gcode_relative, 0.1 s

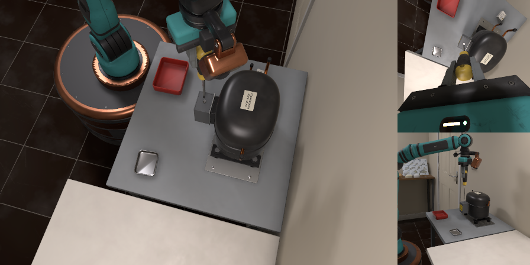R 643 -128 329, 0 0 -100, 46 89 0, 31. Camera 876 -419 864, -24 27 -93, 79 61 -3

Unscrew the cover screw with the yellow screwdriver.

G91 G1 X0.4 Y0.9 Z0.0 A0.0 B0.0 C-11.5 S21.5
